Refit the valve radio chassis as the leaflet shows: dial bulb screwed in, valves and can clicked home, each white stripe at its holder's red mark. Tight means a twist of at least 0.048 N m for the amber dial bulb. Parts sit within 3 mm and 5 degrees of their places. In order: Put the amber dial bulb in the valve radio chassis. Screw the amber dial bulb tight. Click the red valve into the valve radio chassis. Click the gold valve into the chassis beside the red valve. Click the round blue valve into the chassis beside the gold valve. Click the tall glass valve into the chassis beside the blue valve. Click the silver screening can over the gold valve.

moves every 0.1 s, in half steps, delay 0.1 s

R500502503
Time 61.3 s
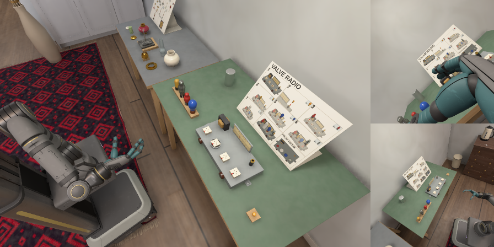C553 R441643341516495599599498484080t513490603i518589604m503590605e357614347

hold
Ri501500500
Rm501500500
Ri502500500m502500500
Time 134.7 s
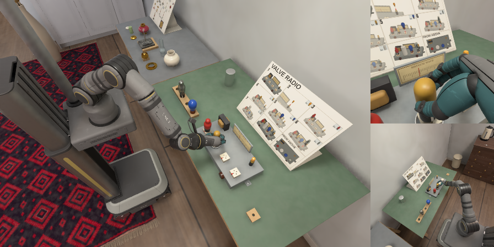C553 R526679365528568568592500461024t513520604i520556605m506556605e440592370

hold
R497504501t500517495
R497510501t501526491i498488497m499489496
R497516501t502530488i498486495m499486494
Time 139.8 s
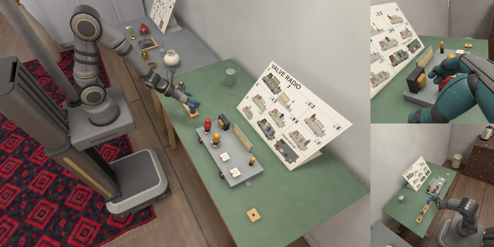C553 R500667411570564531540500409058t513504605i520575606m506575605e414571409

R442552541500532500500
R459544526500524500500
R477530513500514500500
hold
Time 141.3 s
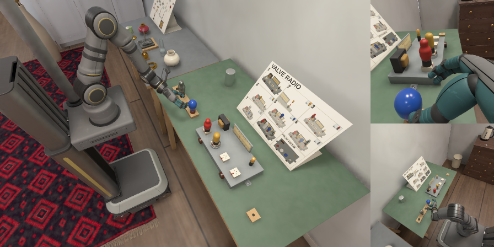C553 R490677418575564516522500402058t513504605i520575606m506575605e418576418

R510512499503502499500
R524524504
R534532506
R534532506t500503500i500498500m500497500
R531530504500500500500t500505500i500496500m500495500
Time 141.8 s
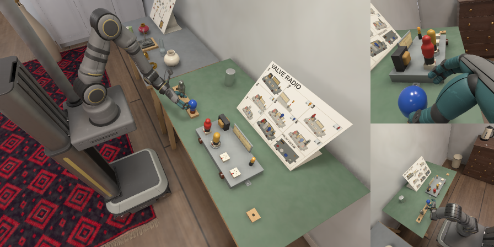C553 R495680420575564516521501402058t513504605i520575606m506575605e423580422

R525526502
R516518501t500505500i500496500m500495500
Rt500504500i500496500m500495500
R499502497t500504500i500496500m500495500
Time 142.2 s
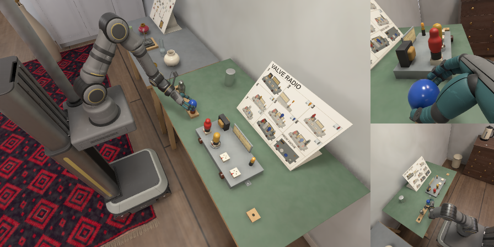C553 R499684421575564516521501402047t513510605i520571606m506569605e426584424

Rt499504500i500495500m500495500
Rt499499500i500495500m499500500
Ri500495500
Rt500499500i500494500
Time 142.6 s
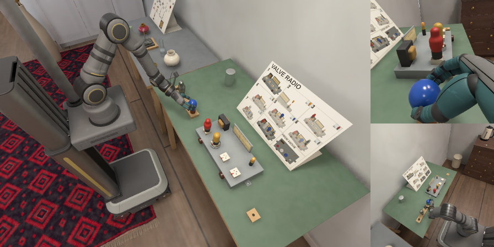C553 R500684421575564516521501402043t513510605i520565606m505567606e426584423

Rt500504500i500498500m500498500
Rt501513499i500496499m500494499
R498498496t501521496i499493498m500490497
R498484496t501522496i499490498m500490497
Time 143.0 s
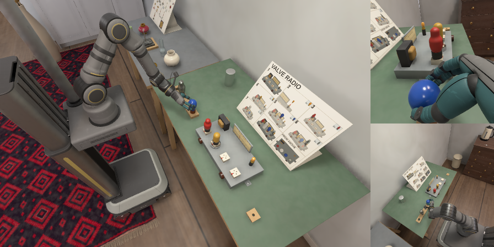C553 R499684421575564516521501402041t513511605i520563606m505566606e426584423

R497466493t501514498i499493499m500493498
R497450476500496500500t501513498
R500446452500492500500
R505452417500488500500
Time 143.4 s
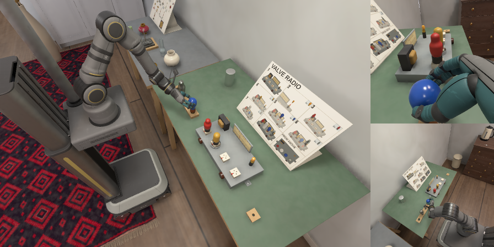C553 R500678419575564517522501402039t513512605i520563605m505565605e422578418

R509462388500486500500
R512472369498484499500
R514476363498482499500
R517478362500482500500
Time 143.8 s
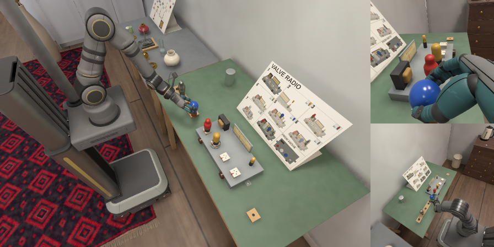C553 R502671400573564524531500405039t513512605i520563605m505565605e419573407

R522478366500482500500
R529476366500482500500t501516497
R537478368500482500500t501518497i499492499m500492498
R544478371500482500500t502520496i499491498m500490497
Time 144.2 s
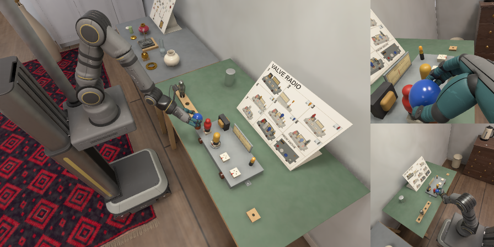C553 R506668380570564531540501408039t513512605i520563605m505565605e419571398

R556482376500480500500i499490498
R570486383498480499500
R582496394498482499500m500491498
R590508415498484499500
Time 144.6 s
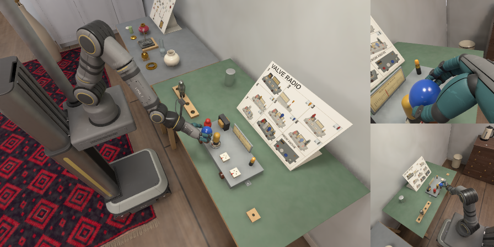C553 R517664357566564540551501414039t513512604i520563605m505565605e427576383

R588520436500484500500
R570528463501488498500e565570464
R548530482501490498500
R524522497
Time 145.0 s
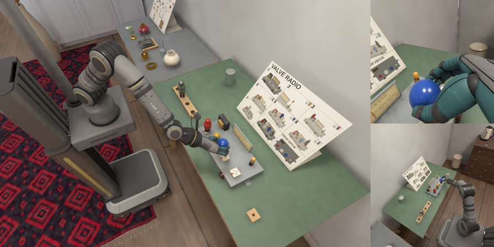C553 R532668346562564545558501419039t513513604i520563605m505565605e435586374

hold
R499502502498500499500t501513498i499494499m500494499
hold
hold
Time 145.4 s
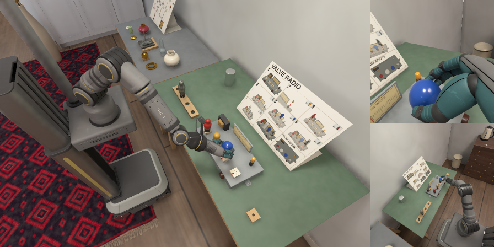C553 R534670346561564546560501420039t513512604i520563605m505565605e436587373

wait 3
R497502501
R496502502
hold
R496500499
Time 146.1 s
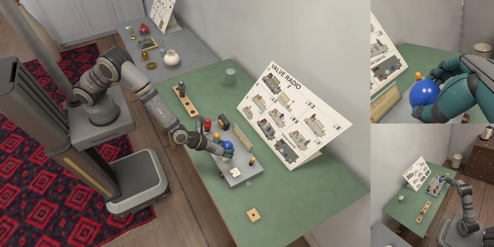C553 R534670346561564546560500420039t513512604i520563605m505565605e436587374

hold
hold
R499508497505498503500
R501514496506496506500
R501518496506496506500
